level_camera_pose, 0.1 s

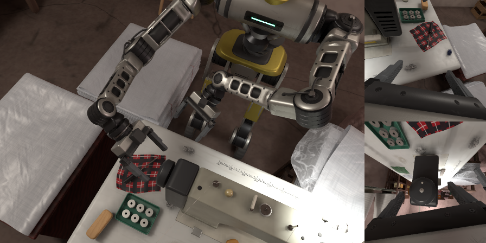R -43 733 255, 68 55 -48, 41 26 88, 110. L 64 824 421, -52 73 -44, -65 0 76, 110. Camera 926, 5 88 47, 100 -5 0
R489683314568555452541526588110 L516706355448573456435500576110

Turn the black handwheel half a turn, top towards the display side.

R494685308568555452541526588110
